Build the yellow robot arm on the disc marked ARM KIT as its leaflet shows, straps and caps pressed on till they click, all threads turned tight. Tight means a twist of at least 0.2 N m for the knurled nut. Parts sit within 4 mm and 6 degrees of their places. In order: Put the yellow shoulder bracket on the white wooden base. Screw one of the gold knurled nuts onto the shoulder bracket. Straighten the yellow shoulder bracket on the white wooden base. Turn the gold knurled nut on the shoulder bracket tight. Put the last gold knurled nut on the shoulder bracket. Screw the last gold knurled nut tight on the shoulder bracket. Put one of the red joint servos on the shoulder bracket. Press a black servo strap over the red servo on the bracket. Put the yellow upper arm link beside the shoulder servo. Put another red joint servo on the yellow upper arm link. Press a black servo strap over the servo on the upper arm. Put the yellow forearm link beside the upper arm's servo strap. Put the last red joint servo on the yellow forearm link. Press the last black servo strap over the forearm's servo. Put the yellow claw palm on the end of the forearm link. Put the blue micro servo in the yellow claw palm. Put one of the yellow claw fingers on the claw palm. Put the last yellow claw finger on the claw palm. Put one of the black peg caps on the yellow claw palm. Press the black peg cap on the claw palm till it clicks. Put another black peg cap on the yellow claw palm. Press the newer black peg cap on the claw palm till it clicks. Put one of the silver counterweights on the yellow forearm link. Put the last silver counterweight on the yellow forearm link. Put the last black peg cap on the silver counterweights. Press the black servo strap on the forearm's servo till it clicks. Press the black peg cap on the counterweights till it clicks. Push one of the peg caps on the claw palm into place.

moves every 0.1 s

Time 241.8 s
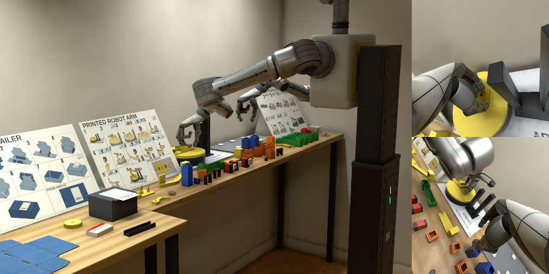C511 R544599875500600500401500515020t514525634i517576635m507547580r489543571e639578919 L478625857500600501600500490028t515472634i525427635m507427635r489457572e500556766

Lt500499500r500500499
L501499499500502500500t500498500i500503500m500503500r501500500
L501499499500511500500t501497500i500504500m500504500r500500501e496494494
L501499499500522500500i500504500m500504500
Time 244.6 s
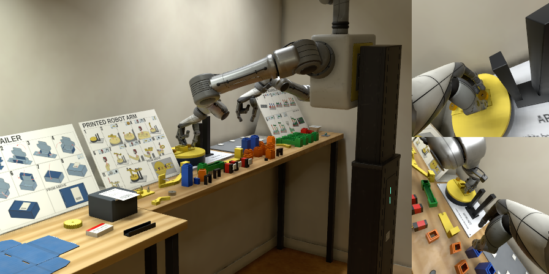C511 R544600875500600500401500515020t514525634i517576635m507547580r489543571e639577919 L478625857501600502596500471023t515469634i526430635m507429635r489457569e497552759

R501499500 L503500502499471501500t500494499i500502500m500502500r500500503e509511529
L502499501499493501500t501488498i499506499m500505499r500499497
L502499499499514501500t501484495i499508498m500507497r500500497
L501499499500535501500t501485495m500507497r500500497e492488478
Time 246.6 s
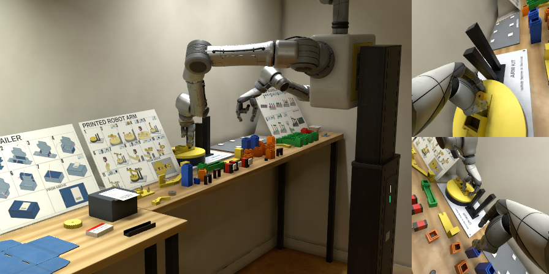C511 R544599875500600500401500515020t514525634i517576635m507547580r489543571e639577919 L479626857501600500509500400023t515469633i525431635m507428635r489455562e492522762

L498498499501473501500
L500499500501472501500t500499500
L502500501501466501500
L502500501500455500500e508536507
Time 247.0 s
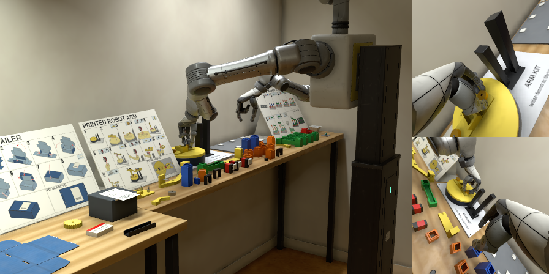C511 R544599875500600500401500515020t514525634i517576635m507547580r489543571e639577919 L478625856500600500555500416023t516468633i525430635m507429635r489455562e493542751

L502500501500446500500
L502500502500443501500e512529534
L503500502500449501500t500503501i500498501m500502501r500502510
L504499502500464501500t500499500i500499500m500501500
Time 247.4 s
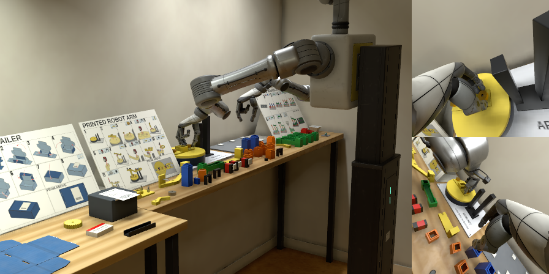C511 R544599875500600500401500515020t514525634i517576635m507547580r489543571e639577919 L478625857501600502598500478025t515470634i525429635m507430636r489457568e498554761

L503500501499484501500t501491498i500503499m500504498r500500505
L503500500499506501500t501483496i499508498m500507497r500500497
L502500499499527501500t501484495i499508498r500500497e493487484
L501500499500544501500t501486496m499508498r500500497
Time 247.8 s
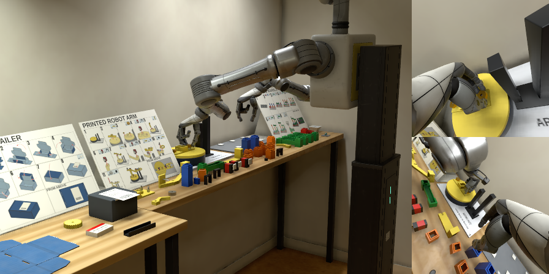C511 R544599875500600500401500515020t514525634i517576635m507547580r489543571e639577919 L478625857499600500592501460018t516466633i525432634m507430635r489457567e498553761

L501500499500554500500t501486496m499508497r500500497e489475469
L501500499500558499500t501486496
L501500499501552499500t501486496r500499497
L501499499501538499500t500486496r500499497e493467504
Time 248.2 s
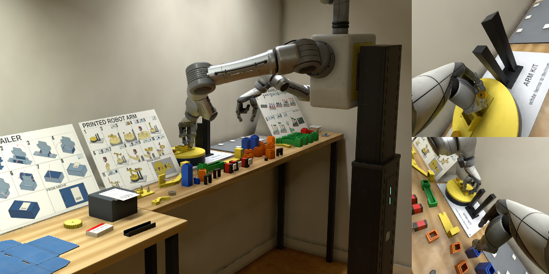C511 R544600875500600500401500515020t514525634i517576635m507547580r489543571e639577919 L478625857499600500538500407018t516466633i525432634m506431635r489456564e493541751

L501499500501528499500t500486496r500499497
L501500500501524499500t500486496r500499498
L503500500500523499500t500486496
Re500500500 L505502502500521499500t500486496r500498499e508440561
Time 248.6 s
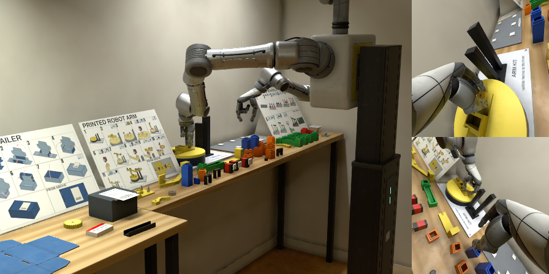C511 R544599875500600500401500515020t514525634i517576635m507547580r489543571e639577919 L479626856500600500502500400018t516466634i525433634m506431634r489455561e492526759

L502500501501516500500t500486496e519437575
L498496500500511502500t500485495i500502499m501506498
L498496500499510501500t500484495i500501500
L499497500500508500500t500485495e510494525
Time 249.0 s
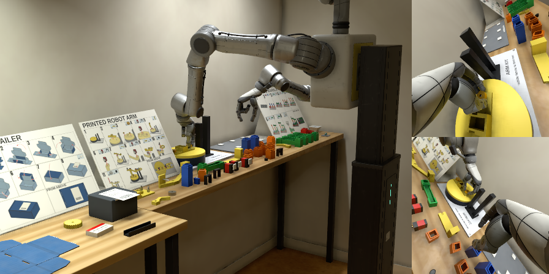C511 R545599876500600500401500515020t514525634i517576635m507547580r489543571e639577919 L479626856500600501485501401018t516467634i525434634m507431635r489453560e498508782

L499497500500504500500t500485496i499503500
Lt500485495
Lt500486496
L502499499t499487496
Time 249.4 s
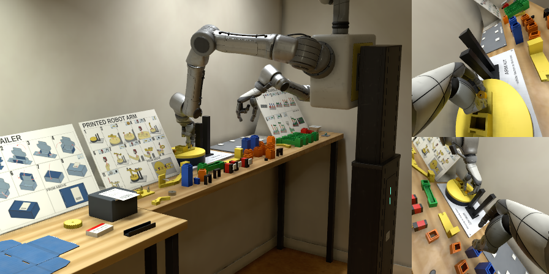C511 R544599875500600500401500515020t514525634i517576635m507547580r489543571e639577919 L479626856500600501483501402018t516466634i525434635m507431635r489453560e499507783

Lt499487496
Lt499487496
Lt499487496i500503499
L501499500t499487496
L502499499t499487496
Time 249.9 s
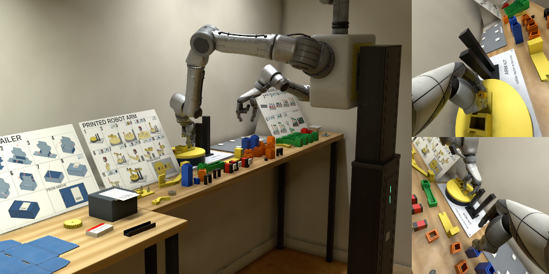C511 R544599875500600500401500515020t514525634i517576635m507547580r489543571e639577919 L479626856500600501483501402018t516466634i525434635m507431635r489453560e499507783

Lt499487496
Lt499487496
Lt499487496
L501498499t499492498i500502500m500504499
L500498500t500499500i500501500m500501500
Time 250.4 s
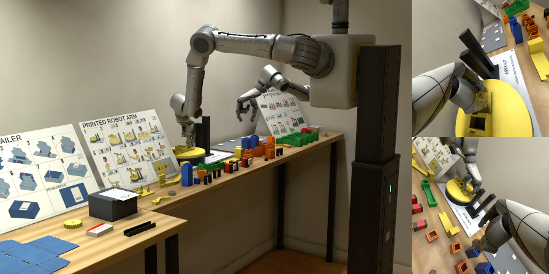C511 R544599875500600500401500515020t514525634i517576635m507547580r489543571e639577919 L479626856500600501483501402018t516466634i526433635m507430635r489453560e498507782

L499498501500498500500t500501500i500499500m500499500e499505499
L500499501500491500500e490515477
L502500500500485500500t500500499i500498500m500499500
Re499500500 L503500499500481500500m500499500e483554438
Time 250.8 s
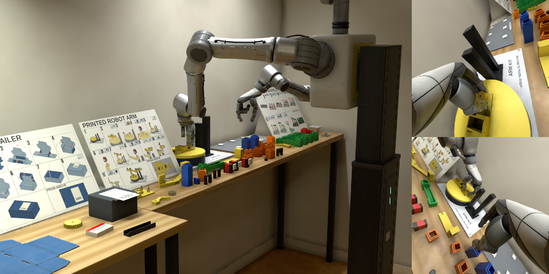C511 R544600875500600500401500515020t514525634i517576635m507547580r489543571e639577919 L479626857500600500498500400023t515470634i526432635m507429635r489453560e494514772

L502499498500475500500
L499498498501469501500
L499498499501467501500t500498500
L501499500501460500500t500499500
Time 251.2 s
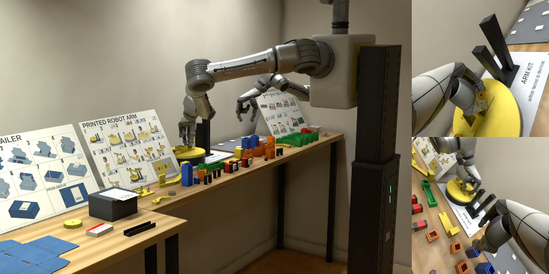C511 R544599875500600500401500515020t514525634i517576635m507547580r489543571e639577919 L478625856500600500544500410023t515469633i526431635m507428635r489453560e493538752

L502500501501450500500
L502501501501444501500e512536524
L502501501500443501500t500502501i500499500r500502505
L503500501499454501500m500504500r500503511
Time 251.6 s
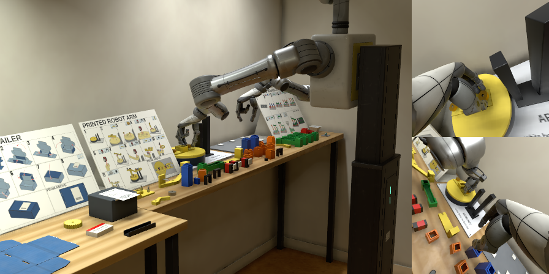C511 R544599875500600500401500515020t514525634i517576635m507547580r489543571e639577919 L478625856501600502595500470024t515470634i526430635m507429635r489455564e497554758

L504500502499469501500t500496499i499502499m499502499r500502509
L503500502499491501500t501488497i499506499m499505498r500500502e503502514
L503500500499513501500t502482495i499508498m499507497r500500497
L502499499500533501500t501485496r500500497
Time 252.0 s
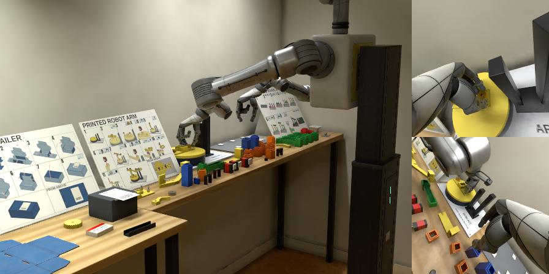C511 R544600875500600500401500515020t514525634i517576635m507547580r489543571e639577919 L478625857500600500596501472018t516466633i525432635m506431634r489456568e499556762

L501500499500548500500t501486496i499507498r500500497e489480469
L501500499500556500500t500486496m500507498r500500497
L502500499500558500500t500486496r500499497e489465482
L501499499501549499500t500486496r500499497
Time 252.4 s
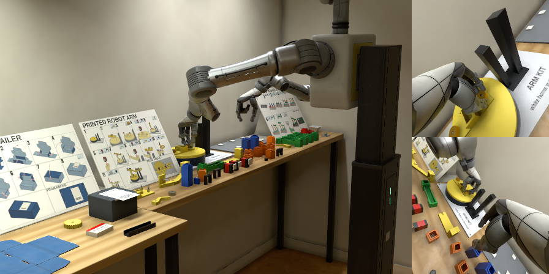C511 R544599875500600500401500515020t514525634i517576635m507547580r489543571e639577919 L478625857499600499546500411018t516466633i525432635m506431635r489455564e494545751

L501499499501534499500t500487496r500499497
L502499500501525499500t500486496r500499497
L502500500500523499500t500486496
L503500500500523499500t500487496r500499499
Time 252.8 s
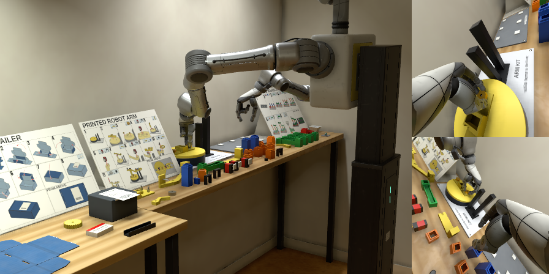C511 R544599875500600500401500515020t514525634i517576635m507547580r489543571e639577919 L478625856500600500508500400018t516466634i525433635m506432635r489454561e492531755

L499499500500519500500t500494498i500503499m500503499e503460537
L499499500500514501500t500501500i500499500m500500501r500501501e502491517
L501499499500512501500m500499500r500501501
L502499499499509500500i500499500m500498500
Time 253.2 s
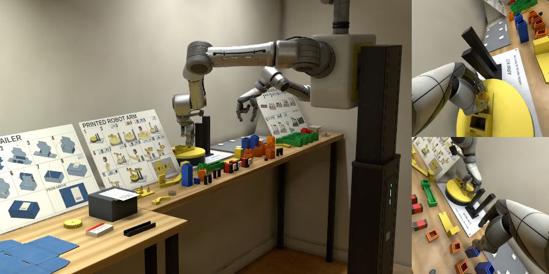C511 R544599875500600500401500515020t514525634i517576635m507547580r489543571e639577919 L478625857499600501487501401022t515469634i525432635m506431635r489455561e492523762

L501499499499499499500t500499500i500499500
L501499499499489500500e501489507
L503499499500485500500
L506500500500480499500
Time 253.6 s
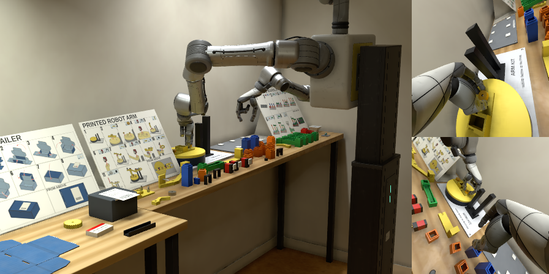C511 R544600876500600500401500515020t514525634i517576635m507547580r489543571e639577919 L478625857500600500502500400023t515469634i526430635m506430635r489455561e492522762

L505501499500473499500
L500500498501469500500
L499499498501466501500t500498499
L501500500501456501500t500499500e509540499
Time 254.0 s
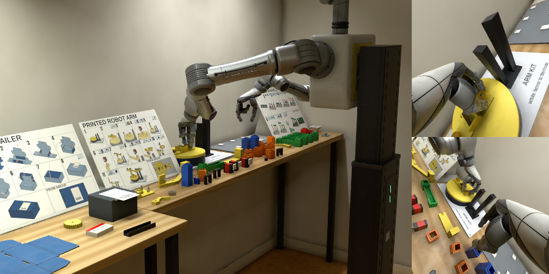C511 R544599875500600500401500515020t514525634i517576635m507547580r489543571e639577919 L478625856501600500549500413022t515469634i526430635m506430635r489455561e493542751

L502500501501446501500
L501499501500443501500
L502499500500446501500m501499500r500502510e514526538
L502500499499459501500i500498501m501500500
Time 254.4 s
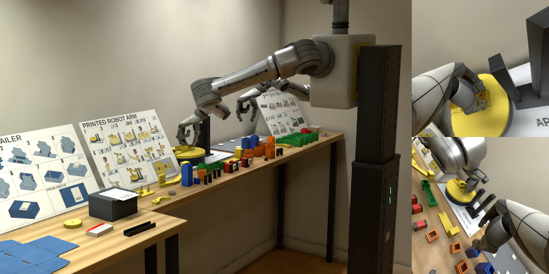C511 R544599875500600500401500515020t514525634i517576635m507547580r489543571e639577919 L478625857500600502597501474023t515469634i526431635m507429635r489457567e498556759

L502500499499477501500t501492498i500502500m500503499r500501506
L502500499499499500500t501486496i499505499m500506498r500499498
L501500498498520500500t501484495i499507498m500508497r500500497
L500500498499540500500t501486496r500500497e489482475
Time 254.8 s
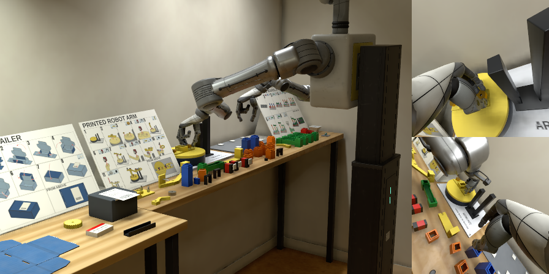C511 R544599875500600500401500515020t514525634i517576635m507547580r489543571e639577919 L479625857500600500594500465018t516465633i525432635m507430634r489456568e499557761

L500500498500552500500t501486496r500500497
L500499498500557500500t501486496r500500497e488470473
L500499498500555500500t501486496r500499497
L500499499501542499500t501486496r500499497
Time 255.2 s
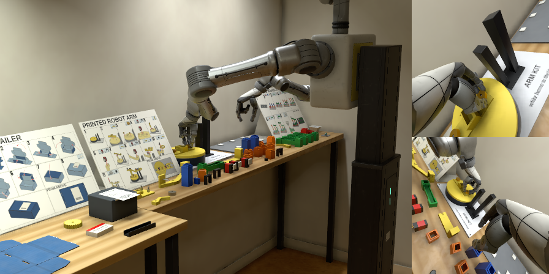C511 R544599875500600500401500515020t514525634i517576635m507547580r489543571e639577919 L479625857499600500541500409018t516466633i525433635m507431634r489456564e494544751

L500499499501529499500t500486496r500499497
L500499499501523499500t500486496e495468517
L501499500500522499500t500485496r500499498
L501499500500522500500t500488496i499504499m499506498
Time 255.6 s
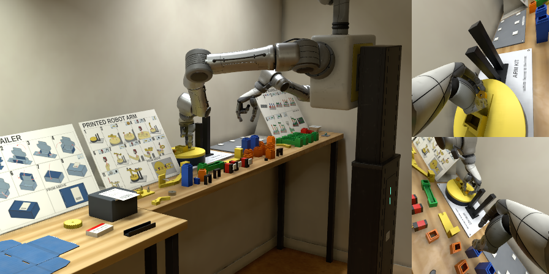C511 R544599875500600500401500515020t514525634i517576635m507547580r489543571e639578919 L479625856500600500506500400018t516466634i525433634m507431634r489455561e492530756

L499499500500518501500t500495499i500501500m500503500r500499500e502477523
L499499500500514501500t500500499i500499500m501500500r500501501e501506506
L500499499500513500500t500499500m500499500
L500499499500503499500t500500499i500499500m500499500
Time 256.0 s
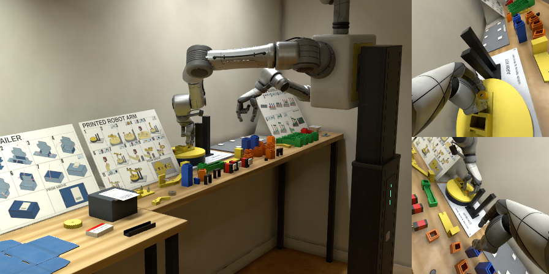C511 R544600875500600500401500515020t514525634i517576635m507547580r489543571e639577919 L478625856499600501486501401021t516468634i525431635m507430635r489455561e492526760

L500499500499490499500t500499500m500499500e501491506
L503499500499483500500e500503494
L506499500500477500500t500499500
L505501499501472500500m500501500
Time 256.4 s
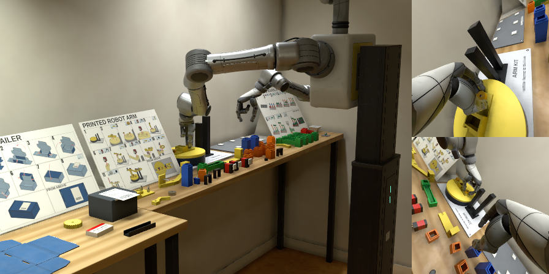C511 R544600875500600500401500515020t514525634i517576635m507547580r489543571e639577919 L479625857500600499515499401023t515469634i526431635m507429635r489455561e492530756

L500499499501469500500t500498500
L500500499501464500500
L501500500501454501500
L501499500501445501500t500498499m500501499e512539517
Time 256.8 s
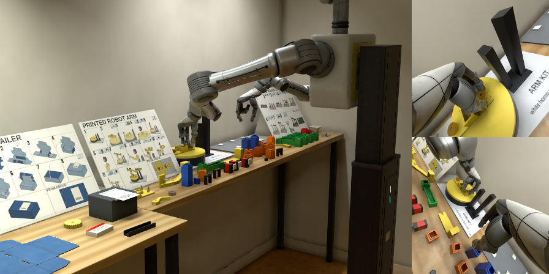C511 R544599875500600500401500515020t514525634i517576635m507547580r489543571e639577919 L478625857500600501569500427022t516468634i526431635m507429635r489455561e495549750

L501499501500442501500
L502499501500447501500t500501500i500498500m499500500r500501510
L502500500499462501500t500494499i500501500m499502500r500501509e512516533
L502500499499481500500t501488497i499505499m500505499r500500504
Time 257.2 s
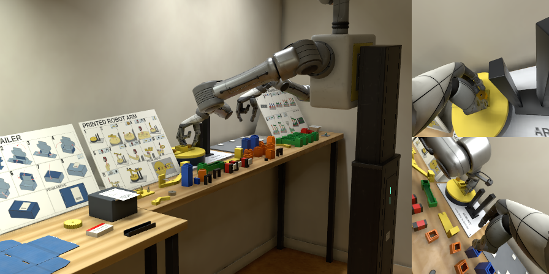C511 R544599875500600500401500515020t514525634i517576635m507547580r489543571e639577919 L478625857500600502599501485021t516468634i525431635m506430635r489457570e500560762

L501500498499504500500t501483495i499507498m500507497r500500497
L501500498499525500500t501485496r500500497
L501499498499542501500t501486496i499506499m500507498r500500497e489482472
L500499498499553500500t501486496r500500497
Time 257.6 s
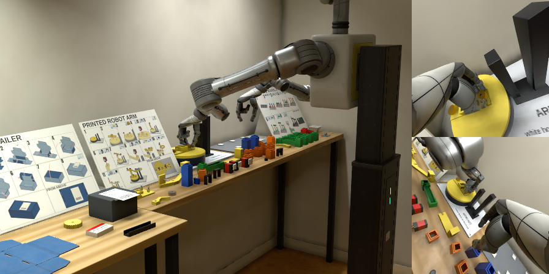C511 R544599875500600500401500515020t514525634i517576635m507547580r489543571e639577919 L479625857499600500583501445018t516466633i525432635m507430635r489456566e498556757

L500500498500558500500t501486496e487467476
L500500498501553500500t501486496r500499497
L500499498501540499500t501486496r500499497
L500499499500528499500t501486496
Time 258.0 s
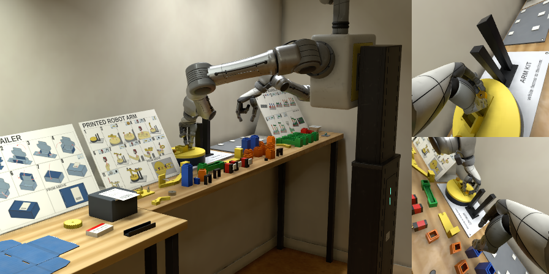C511 R544600875500600500401500515020t514525634i517576635m507547580r489543571e639577919 L479625857499600500529500404018t516466634i525433635m507431635r489455562e493542750

L500499500500524499500t501486496i500505498r500499498
L501500500500523499500t501486496
L500499499500522500500t501486496i500504499m499506498r500498499
L499499499500519501500t501485496e502472527
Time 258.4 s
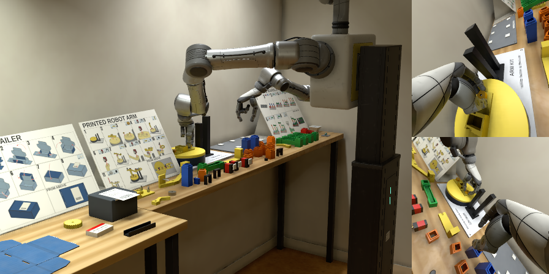C511 R544599875500600500401500515020t514525634i517576635m507547580r489543571e639577919 L478625856499600501496501400018t516466634i526433635m507431635r489454560e492526759

L500499500500516501500t501485496i499504499
L501499500500511500500t501486496
L501499500500505499500t500487496
Lt500488497i499504499
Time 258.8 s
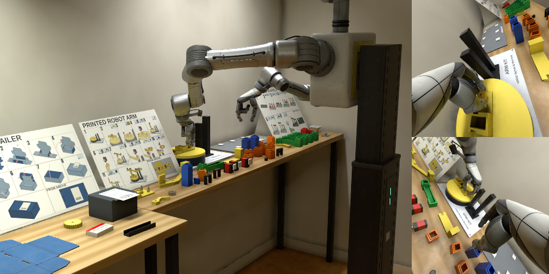C511 R544600875500600500401500515020t514525634i517576635m507547580r489543571e640576919 L478625856500600501483501401018t516466634i526432635m506431635r489453560e492526761

Lt500488497m500505498
L502499500t500489497
Lt500488497i499503499
Lt500488496
Lt500488496
Lt500488497
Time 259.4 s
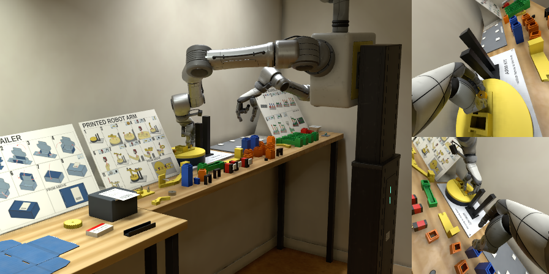C511 R544599875500600500401500515020t514525634i517576635m507547580r489543571e640576919 L478625856500600501483501401018t516466634i526432635m506431635r489453560e492526761

Lt500489497i500504499
Lt500489497
Lt500488497
Lt500488497
Lt500493498i500502499m500503499
L501499500500501500500t500499500i500501500m500501500
L500499501500498500500t500501500i500499500m500499500
L499499500500491501500
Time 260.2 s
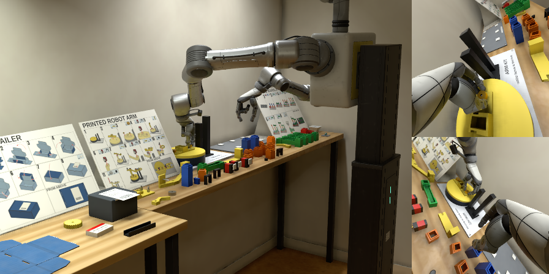C511 R544599875500600500401500515020t514525634i517576635m507547580r489543571e640576919 L478625856500600500484500401021t516468634i526432635m506430635r489453560e492526761

L500499500500485501500t500500499i500499500m500499500e500489506
L504500500500482499500i500499500m500499500
L506501499501476499500t500499500
L503500498501470500500t500499500
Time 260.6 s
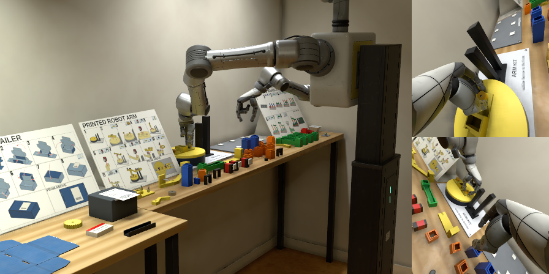C511 R544600876500600500401500515020t514525634i517576635m507547580r489543571e640576919 L479625857500600499511499401024t515470634i526430635m506429635r489453560e492530756

L500499498501467501500
L500499500501461501500m500501500e511550490
L501500501501451500500
L501500500501444500500
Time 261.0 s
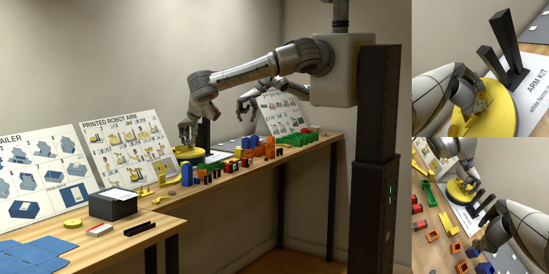C511 R544600875500600500401500515020t514525634i517576635m507547580r489543571e640577919 L479625857501600501565500424023t515469634i526430635m506429635r489453560e496551751

L501499500500441501500t500501500i500499500m501500500r500501502e516531536
L501500500499451501500t500498500i500502500r500503511
L502500500498467501500t500494499i499502500m500503499r500503510
L502500498498488501500t501488497i499505499m499505498r500501504
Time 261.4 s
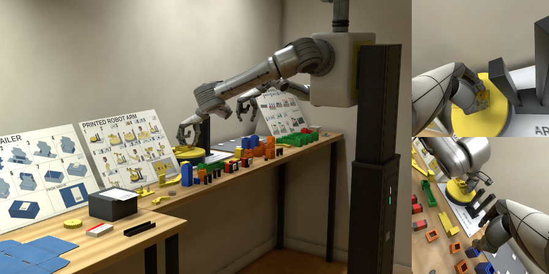C511 R544600875500600500401500515020t514525634i517576635m507547580r489543571e640576919 L478625857500600502599500484021t516468634i526431635m507429635r489456569e502561763

L501499498499510501500t501485495i499506498m499508497r500500497
L500500497499530500500t501487496e490486479
L500500497499547500500t501487496i499506498m500508497r500500497
L500499497500556500500t500487496r500500497e486472468
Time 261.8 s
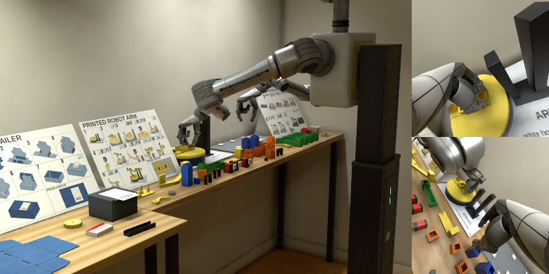C511 R544599875500600500401500515020t514525634i517576635m507547580r489543571e640576919 L479625857499600500585501448017t516465633i525433634m506430634r489456566e498556756

L500499497500558499500t500486496i499505499r500499497
L499499498500549499500t500486496r500499497
L499499498501536500500t500486496e491466503
L499499499501527500500t500486496r500499498
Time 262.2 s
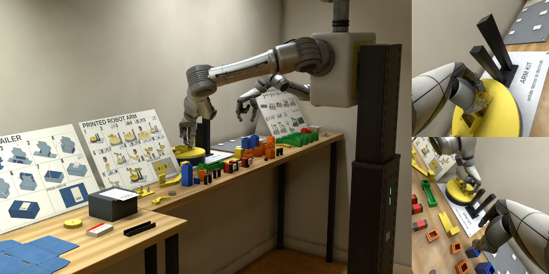C511 R544599875500600500401500515020t514525634i517576635m507547580r489543571e640576919 L479626857499600500530500405017t516466633i525434634m506431634r489455562e493542751

L500499499500525499500t500486496m500507498
L499499499500524499500t500488496i500503499m500506498e497458528
L498499499500522500500t500495499i500501500m500503500e500472524
L498499500500519500500t500501500i500499500m500499500r500501501e502496513
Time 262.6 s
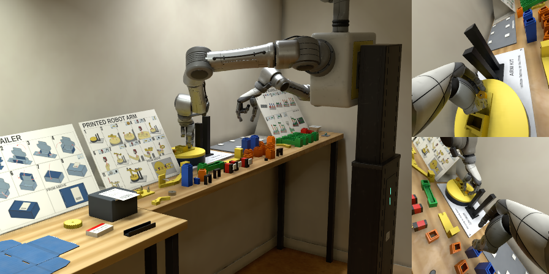C511 R544599875500600500401500515020t514525634i517576635m507547580r489543571e640576919 L478626856499600501495501400018t516466633i525433635m507431635r489454561e492527759

L499499500500507500500
L500499499500491500500e500495502
L502499500500481500500t500499500i500499500m500499500e500511488
L505499500500475499500t500499500e503542472
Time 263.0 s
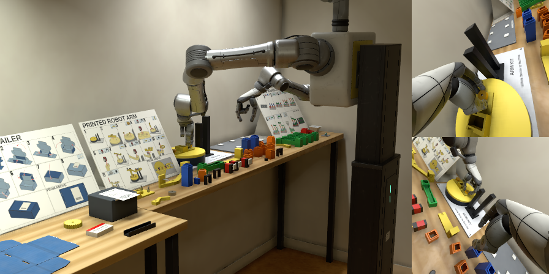C511 R544600875500600500401500515020t514525634i517576635m507547580r489543571e640576919 L478626857499600500501500400022t515469634i525431635m507430635r489455562e492528758

L503500499500471499500m500500499e506552474
L500499498501469500500t500498499m500501500
L501499500501462501500
L501499501500451501500i499501500e514543507
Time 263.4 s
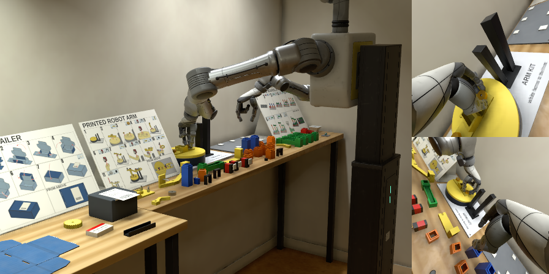C511 R544599875500600500401500515020t514525634i517576635m507547580r489543571e640577919 L478625857500600500548500412022t516468633i525430635m507429635r489455562e495548749

L501500501500444501500e515537523
L501500501500442501500
L502500500500450501500i501500500r500501509
L503500500499466501500t500492498i500503499m500504499r500501507e512514531
